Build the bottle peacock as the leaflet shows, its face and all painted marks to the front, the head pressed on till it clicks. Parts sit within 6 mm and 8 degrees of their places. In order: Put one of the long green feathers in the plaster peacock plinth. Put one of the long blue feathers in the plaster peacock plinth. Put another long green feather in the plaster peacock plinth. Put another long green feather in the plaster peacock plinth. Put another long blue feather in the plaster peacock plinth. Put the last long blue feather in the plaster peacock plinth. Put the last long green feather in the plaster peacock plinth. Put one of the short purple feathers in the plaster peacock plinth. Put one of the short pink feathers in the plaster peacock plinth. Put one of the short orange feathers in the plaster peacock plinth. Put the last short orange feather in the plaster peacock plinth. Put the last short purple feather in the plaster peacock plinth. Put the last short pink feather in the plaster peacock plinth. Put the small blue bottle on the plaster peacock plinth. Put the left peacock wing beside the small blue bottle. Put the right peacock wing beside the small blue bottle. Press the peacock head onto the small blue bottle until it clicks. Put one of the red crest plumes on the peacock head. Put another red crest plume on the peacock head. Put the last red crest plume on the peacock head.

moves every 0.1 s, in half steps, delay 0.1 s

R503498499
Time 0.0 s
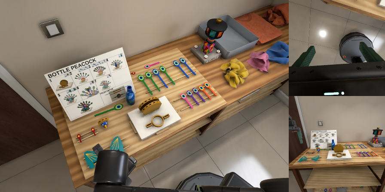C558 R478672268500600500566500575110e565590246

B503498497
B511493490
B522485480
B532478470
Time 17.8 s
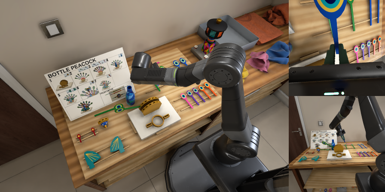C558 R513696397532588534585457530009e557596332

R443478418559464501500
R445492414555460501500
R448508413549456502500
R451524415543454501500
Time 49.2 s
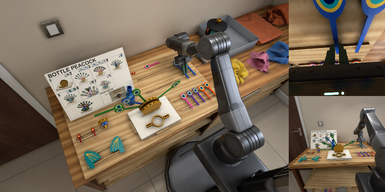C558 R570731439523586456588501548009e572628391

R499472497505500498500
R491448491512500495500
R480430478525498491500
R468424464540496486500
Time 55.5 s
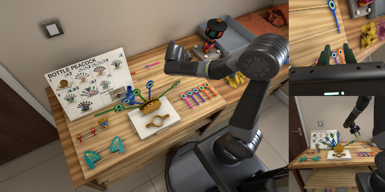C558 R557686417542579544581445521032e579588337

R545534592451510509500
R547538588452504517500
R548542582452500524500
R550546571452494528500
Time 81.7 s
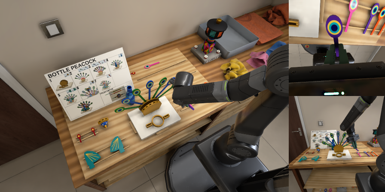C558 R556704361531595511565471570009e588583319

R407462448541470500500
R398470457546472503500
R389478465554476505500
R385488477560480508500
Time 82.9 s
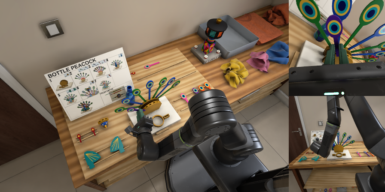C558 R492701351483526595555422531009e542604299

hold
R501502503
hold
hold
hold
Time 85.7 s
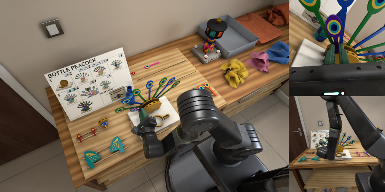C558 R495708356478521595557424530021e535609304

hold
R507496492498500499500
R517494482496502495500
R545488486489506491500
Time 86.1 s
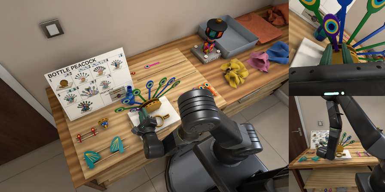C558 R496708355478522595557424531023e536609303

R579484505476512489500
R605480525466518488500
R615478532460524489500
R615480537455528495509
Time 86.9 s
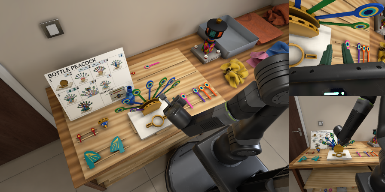C558 R539701367507574567567446552030e581584312

R585506550448528519500
R574520544451524518500
R566536537456520517500
R561554530458516513500
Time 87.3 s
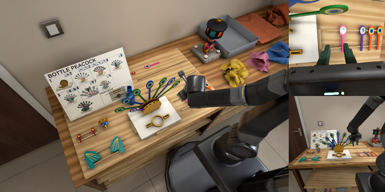C558 R557704377504595532583479552032e599581314

R557574521458512509500
R546576512465510506500
R528562504475506500500
R513540498485502498500
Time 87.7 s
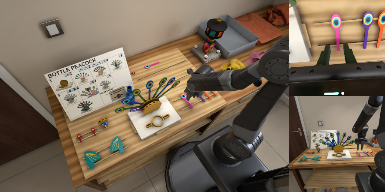C558 R568719381499600504588499548032e591583328

R505518498
hold
R501498498
hold
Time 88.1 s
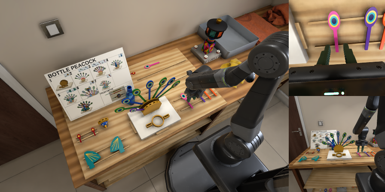C558 R569722381500600500588500547032e587586335

hold
hold
R499500497
hold
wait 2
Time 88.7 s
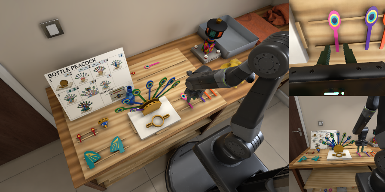C558 R569722380500600500588500547032e587586335

R498520499500500500489
R498542499
R500548500
R501540498
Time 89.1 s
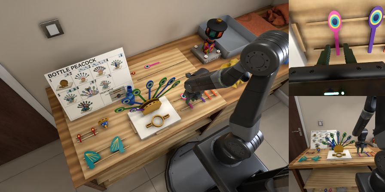C558 R568729380500600500588500547032e583587338

R501522498
hold
hold
hold
hold
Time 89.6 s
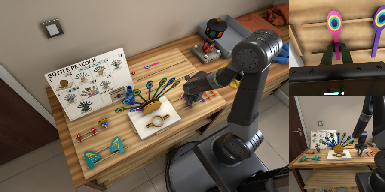C558 R568733380500600500588500547021e579590343

R501500498502500501479
hold
hold
hold
hold
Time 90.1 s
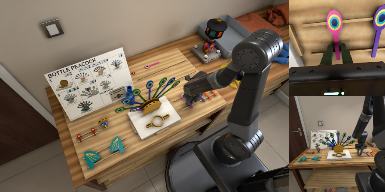C558 R568733380500600500588500547015e579590343

hold
R500490500502500501500
R498476499504502505500
R491466491512506516500
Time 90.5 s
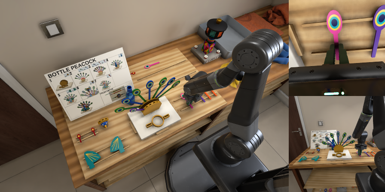C558 R568732380499600501588500547009e580590342

R478464481523510533500
R463458472532512545500
R451448468538510551500
R443438466541504550500
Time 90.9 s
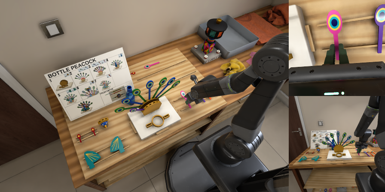C558 R565725378482597514590510543009e590584329

R434432466543500547500
R425428465544498545500
R419424469545496543500
R417426472543496538500
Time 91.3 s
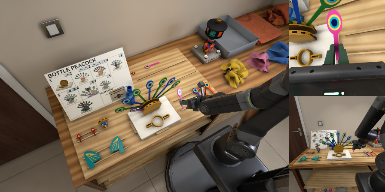C558 R550710369447572546582530548009e599581315

R416432478543500533500
R414440486544508527500
R412450494546514524500
R418468503548522517500
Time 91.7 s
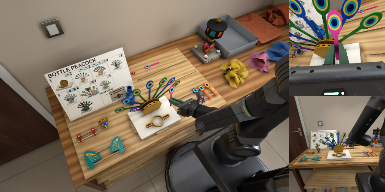C558 R532695365434538565575532558009e589582312

R428488510546530512500
R445504513539530508500
R467516509529522502500
R487516507516514500500
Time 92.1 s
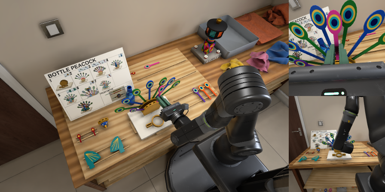C558 R516691366447507585584521551009e556594309

hold
hold
hold
R500500500
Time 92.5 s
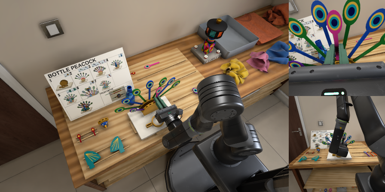C558 R514693367453500588587518547009e548599308

R500502500
R499508502501500498500
R497514501
R496520500
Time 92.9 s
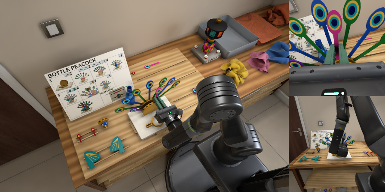C558 R514694367453501588587517547009e546600308

R497524498
R498524499
R498522499
R500518500
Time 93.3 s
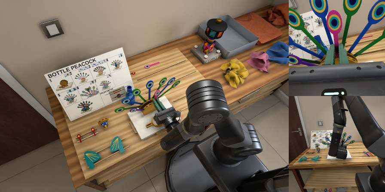C558 R513699366453500588587517547009e540605308

R500510500
hold
hold
R502500501500500500500
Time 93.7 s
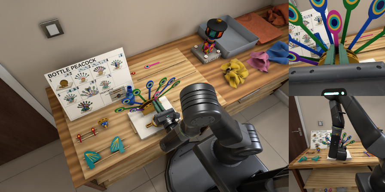C558 R513702366453500588587517547009e537608307

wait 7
R502500501500500500514
hold
hold
hold
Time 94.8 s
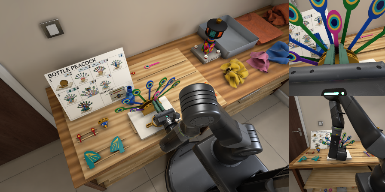C558 R513702366453499588587517547009e536608307

hold
hold
R504498497
R510500487495496497500
R516504479488490493500
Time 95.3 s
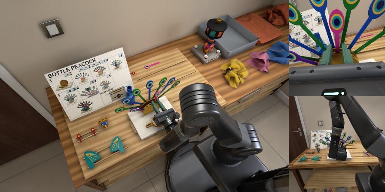C558 R513702366453500588587517547023e537608307

R526508487476482486500
R536510502463476480500
R549512516457478478500
R557514525456482480509
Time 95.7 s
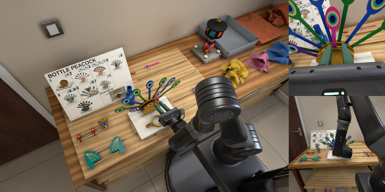C558 R518703364443520580582517554023e550598309

R562514532458488481500
R569514536461492480500
R573516541463496480500
R578516546466500479500
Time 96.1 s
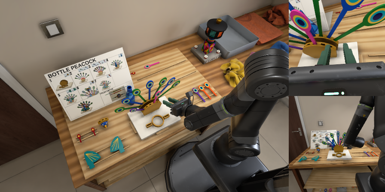C558 R531707371441552562579523557032e579585318

R580516549467502477500
R584518551466502474500
R589522554466502470500
R592524556466500467500
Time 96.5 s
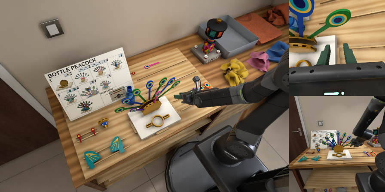C558 R549710382452575546583522551032e596581319

R600526556462500465500
R602524555459500463500
R603524553455500461500
R604524551452498459500
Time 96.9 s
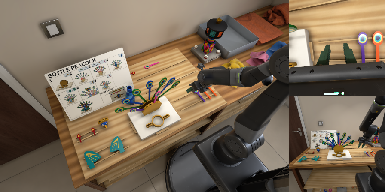C558 R567714392471592525587515547032e597583329

R603524546449496460500
R600522542448496462500
R592520536450496463500
R578520528452496466500
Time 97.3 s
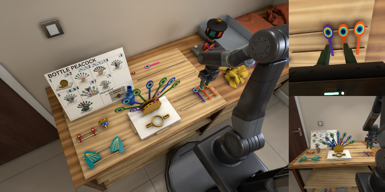C558 R594719404503599484589505545032e595591353

R554518514462496474500
R529514505475496484500
R511506497489496491500
R501502498
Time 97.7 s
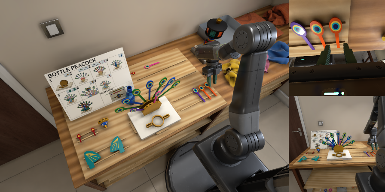C558 R607722408522587457589501547032e593602372

hold
hold
R499500497
R499500497500500500489
R502512492
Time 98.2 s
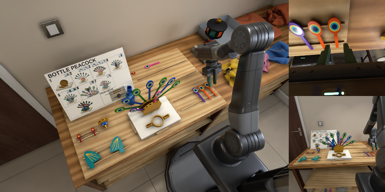C558 R607722408524587456588500548032e593603373

R505530482
R508540477
R510538478
R507526483
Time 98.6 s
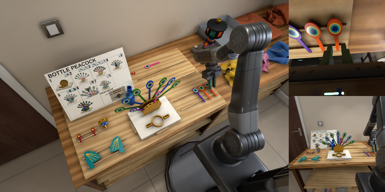C558 R608728405524586456588500548021e592604375

R502510492
hold
hold
R501498498500500500479
hold
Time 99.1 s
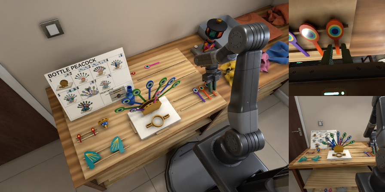C558 R609732404524587456588500548021e592605376

hold
hold
hold
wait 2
R497488498503500502500
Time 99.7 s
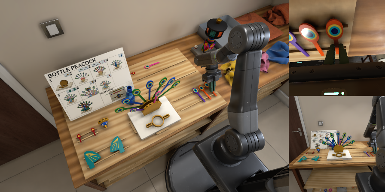C558 R609732404524587456588500548009e592605376

R492470498509502505500
R470456492522506514500
R438448484539508524500
R414444473552508534500
